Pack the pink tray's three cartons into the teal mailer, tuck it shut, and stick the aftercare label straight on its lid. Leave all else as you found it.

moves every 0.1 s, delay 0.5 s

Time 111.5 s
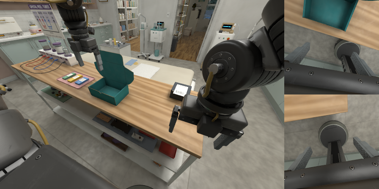C541 R535575285500600500592500461110e596494268 L436559364500600500592500461110e404487309

hold
R500499500 L500499500
R500495500e500495500 L500495500e500495500
R500489500e500489500 L500489500e500489500
R500484500e500483500 L500483500e500483500
R500479499e500480500 L500479499e500479500
R500474499e500476499 L500475499e501476499
R500470500e500473497 L500470500e503473498
R500472500e500474498 L500472500e502474499
R500474500e500475499 L500473500e501475500
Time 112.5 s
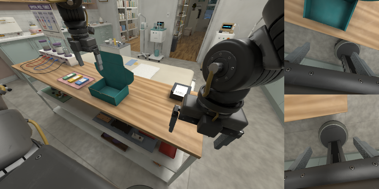C541 R535574285500600500592500461110e595494268 L436559364500600500592500461110e404487309

R501476500e500476500 L500476499e500476500
R500476500e500476500 L500476500e500476500
R500478500e500477501 L500478500e499477500
R500477499e500476500 L501476500e500476501
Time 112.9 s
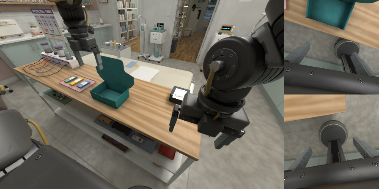C541 R535573285500600500592500461110e595493268 L436558364500600500592500461110e405487308

R500476500e500476500 L501475500e500476500
R500476500e500476500 L500476500e500476500
R500475500e500476500 L500476499e500476500
R500477499e500477501 L500477499e499477500
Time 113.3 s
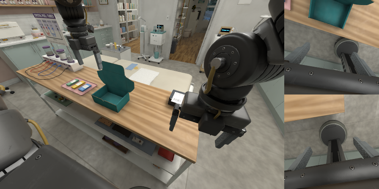C541 R535573285500600500592500461110e595493267 L436557364500600500592500461110e405486308

R500476500e500477500 L500476500e500477500
R500478500e500477500 L500477500e500477500
R500477500e500477500 L500477500e500477500
R501477500e500477500 L500477500e500477500
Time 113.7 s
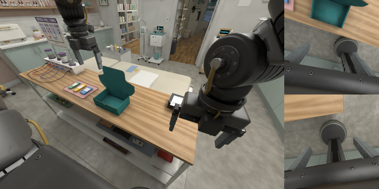C541 R535573285500600500592500461110e595493267 L436557364500600500592500461110e405486308

R501477500e500477500 L500477500e499477500
R500477500e500477500 L500477500e500477500
R500477499e500477501 L500477500e500477500
R500476499e500477500 L500476500e500476500
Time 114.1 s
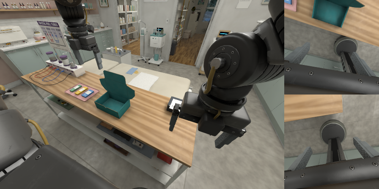C541 R535573285500600500592500461110e595493267 L436557364500600500592500461110e405486308

R500477500e500476500 L500477499e499476500
R500479500e500477501 L500478499e498477501
R500482500e500479504 L500482499e497479502
R500487500e500485503 L500487500e498484502
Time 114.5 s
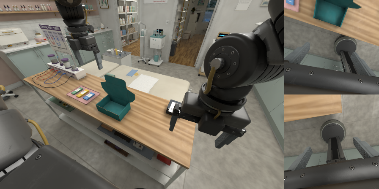C541 R535573285500600500592500461110e595493267 L436558364500600500592500461110e405486308

R500493500e500491502 L500493500e499491501
hold
hold
hold
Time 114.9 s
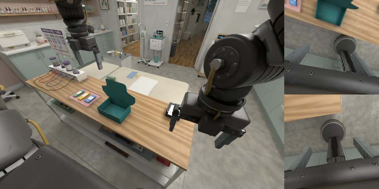C541 R535573285500600500592500461110e595493267 L436558364500600500592500461110e405487308

B500500498
B500500493
R500499500 B500500485
B500500477
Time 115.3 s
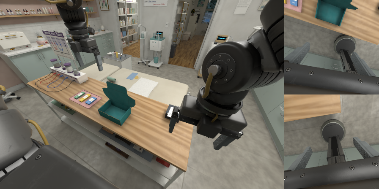C541 R535575285500600500592500461110e596494268 L436560364500600500592500461110e404487309

L503500501 B500500470
B500500463
R502500499 B500500455
B500500450
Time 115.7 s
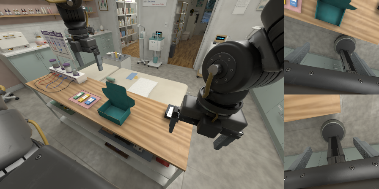C541 R535575285500600500592500461110e596494269 L436559364500600500592500461110e404487308

L501499499 B500500444
B500500438
B501500432
B501500428
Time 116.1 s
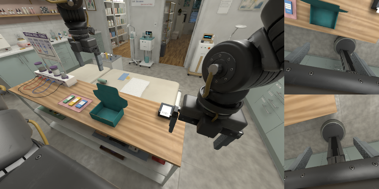C541 R535575285500600500592500461110e595494270 L437560364500600500592500461110e403487307

B500500423
L502499500 B500500420
L501499499 B500500417
B500500414
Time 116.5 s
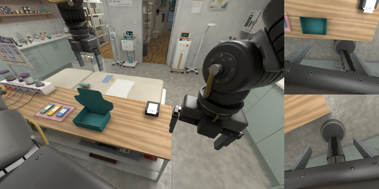C541 R535575285500600500592500461110e595494271 L437559364500600500592500461110e402487307

B500500412
R501499499 B501500413
B501500410
B500500412
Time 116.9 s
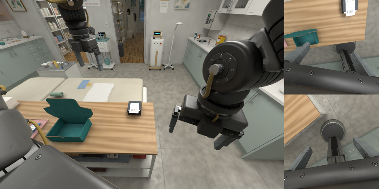C541 R535575285500600500592500461110e594494271 L437559364500600500592500461110e402487306

B500500412
B500500414
B500500417
B500500419
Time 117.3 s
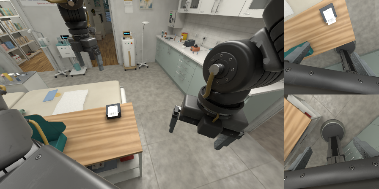C541 R535575285500600500592500461110e594494271 L437559364500600500592500461110e402487306

B501500423
B501500427
B500500430
B500500436
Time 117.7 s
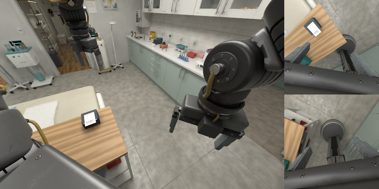C541 R535575285500600500592500461110e594494271 L437559364500600500592500461110e402487306

B500500443
R499500499 B500500449
B500500456
L498500500 B500500462
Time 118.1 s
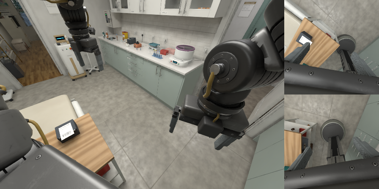C541 R535575285500600500592500461110e594494270 L437559364500600500592500461110e402487307

L498500500 B500500469
R499500500 B500500477
L499500499 B500500484
L498500499 B500500492
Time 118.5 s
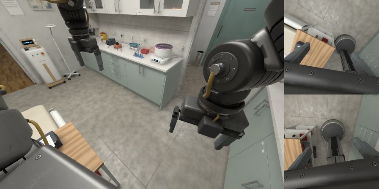C541 R535575285500600500592500461110e595494270 L437559364500600500592500461110e403487308

B498500498
B492500501
R499499500 B483500501
B474500500
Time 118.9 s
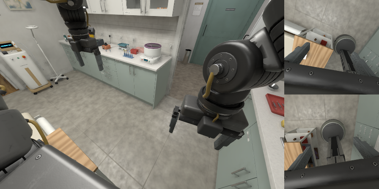C541 R535575285500600500592500461110e595494269 L437559364500600500592500461110e404487308

B466500500
B459500501
B451500501
B445500500
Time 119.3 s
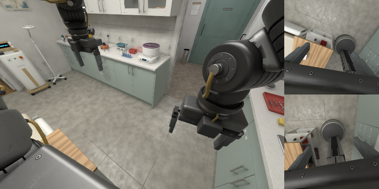C541 R535575284500600500592500461110e596494268 L436560364500600500592500461110e404487308

R499500499 B439500500
B435500501
B431500501
B427500500
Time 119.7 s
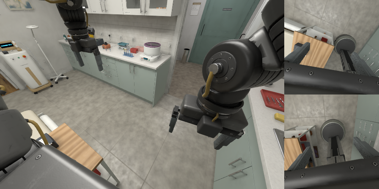C541 R535575285500600500592500461110e596494270 L436559364500600500592500461110e405487311

B425500500
B424500500
B425500501
B427500501
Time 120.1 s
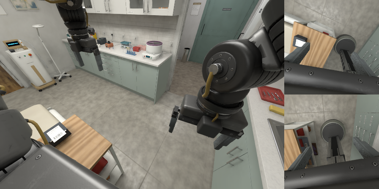C541 R535575285500600500592500461110e597494271 L436560364500600500592500461110e405487312

B431500501
B434500500
B438500500
B442500500
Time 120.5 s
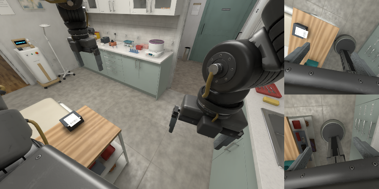C541 R535575285500600500592500461110e597494272 L436559364500600500592500461110e406487312

B449500500
B456500500
B464500500
B473500500
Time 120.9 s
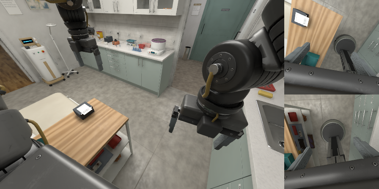C541 R535575285500600500592500461110e597494272 L436559364500600500592500461110e406487312

B481500500
B490500500
B497500502
B500500507
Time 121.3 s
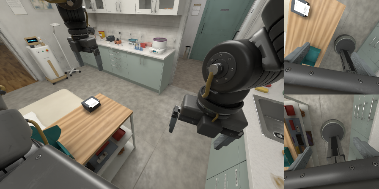C541 R535575285500600500592500461110e597494271 L436559364500600500592500461110e405487312

B501500515
B500500523
B500500531
L497500498 B500500539
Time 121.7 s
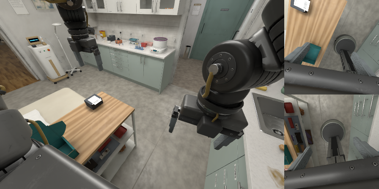C541 R535575285500600500592500461110e596494269 L436559364500600500592500461110e404487310

B501500546
R499500501 L499500500 B501500552
B501500558
L500500500 B501500564
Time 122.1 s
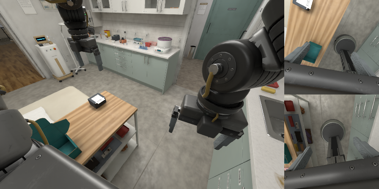C541 R535575285500600500592500461110e596494267 L436559364500600500592500461110e405487309

B501500569
L498499498 B500500574
B500500578
B501500583
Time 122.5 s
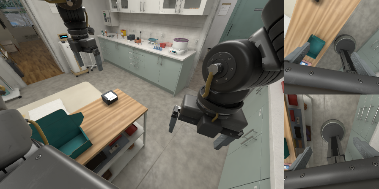C541 R535575285500600500592500461110e596494266 L436559364500600500592500461110e406487311

B501500585
L500500500 B501500586
B501500586
B501500589
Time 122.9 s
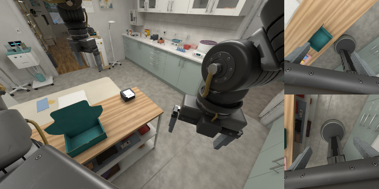C541 R535575285500600500592500461110e597494265 L436559364500600500592500461110e406487311

B501500587
B501500588
B501500585
B500500583
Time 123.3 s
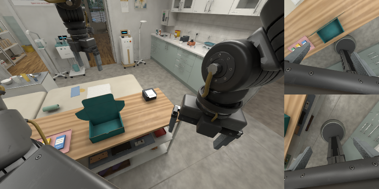C541 R535575285500600500592500461110e597494265 L436559364500600500592500461110e407487311

B500500580
B501500575
B501500571
B501500567
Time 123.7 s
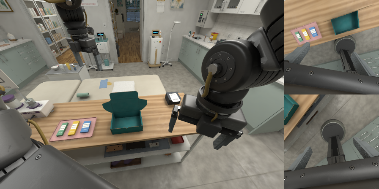C541 R535575285500600500592500461110e597494265 L436559364500600500592500461110e407487311

B501500561
L501500500 B501500555
B500500548
B500500541
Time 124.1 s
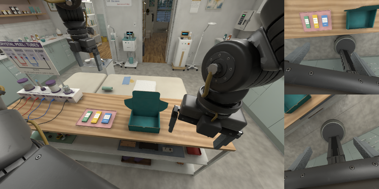C541 R535575285500600500592500461110e597494266 L436559364500600500592500461110e406487311

B500500533
L502499500 B500500526
B500500519
B501500510
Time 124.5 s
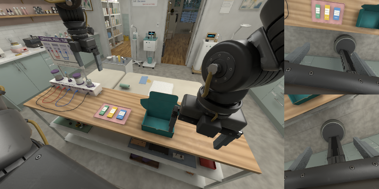C541 R535575285500600500592500461110e596494266 L436559364500600500592500461110e405487310

R502500499 L502500500
hold
hold
hold
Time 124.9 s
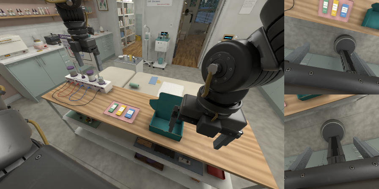C541 R535575285500600500592500461110e596494268 L436559364500600500592500461110e405487309

hold
R499500500
hold
hold
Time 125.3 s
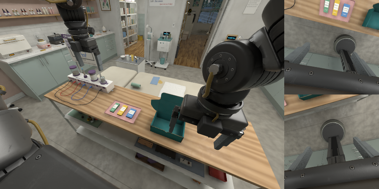C541 R535575285500600500592500461110e596494268 L436559364500600500592500461110e404487309

hold
hold
hold
R504500503500507500497 L493515506505504495495
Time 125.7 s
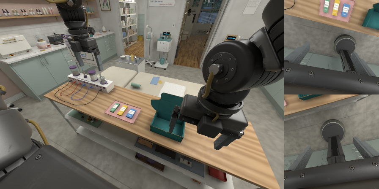C541 R535575285500600500592500461110e596494268 L436559364500600500592500461110e404487309

R509501506500516501490 L487531513510507491489
R515503511500527501500e513501493 L483543517513509487500
R518505515500535501492e514499490 L482545518514509486488
R523507518500542501500e516502492 L484545518514509486500
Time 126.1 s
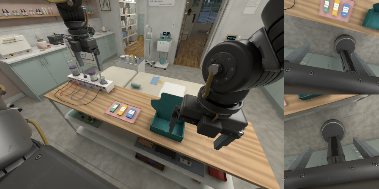C541 R535575285500600500592500461110e595494268 L436559364500600500592500461110e404487309

R528509519500546502491e521510496 L486544517514508486495
R531511519500549502500 L488543517513507486500
R531513520500549502492 L488543517513506487494
R530515520499549502500e517510496 L488544518512505487500
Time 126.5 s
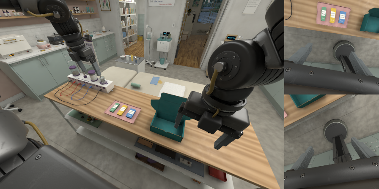C541 R539576288499600500580501440093e598495268 L432571369512599512588495453094e390496309

R528515521499550502492e515508495 L488545517511504488495
R528515520499549502500e516510496 L490544517510503488500
R528516520499549502491e518517501 L491545516509502488494
R530519520498549503500e518520502 L494548518508501488500
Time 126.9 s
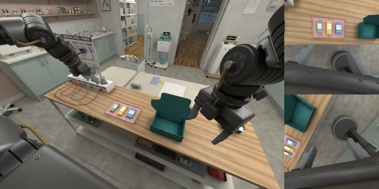C541 R549579295497600501532502405076e605497266 L426588375531591526581488443083e370519307

R531520521498550503492 L496551519507499488495
R530520521498550503500 L498550519504497490500e502540498
R529520520498549502492 L499548518502495492495e505532501
R528521519497549503500 L502547518500493494500
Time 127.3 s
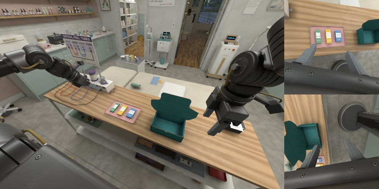C541 R560585303495600502468500405060e613502265 L422604382547580536576484436072e360545303

R529523519497549503491e510515501 L506549519497492496500
R530523520496550503500e509514501 L510550519493490500500
R530524521496550503497e508516503 L513549519491490503500
R529525521496549504500 L514546517489490507500
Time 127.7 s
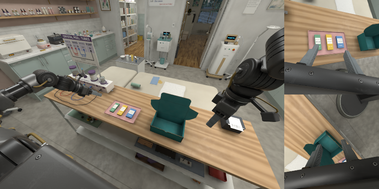C541 R571592311492600503417495445043e619510265 L420623388558570542574478436062e358570300

R529526520496548503500 L514541515489491510497
R529525520496549503500 L514536513488492514500
R529526519495549504500 L512535512488493517497
R529526520495549504500 L511532513488496519500
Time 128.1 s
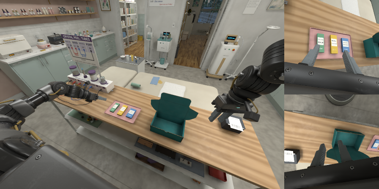C541 R582601318490599503401490507030e623516266 L423642396556570545579472445062e364585305

R530528520495549504500 L509532512489498520500
R530529521495550504500 L507528512490500520500
R529529520494549504500e499526509 L505524509492502519500
R526527518494545504500e496522510 L502514506495502513500
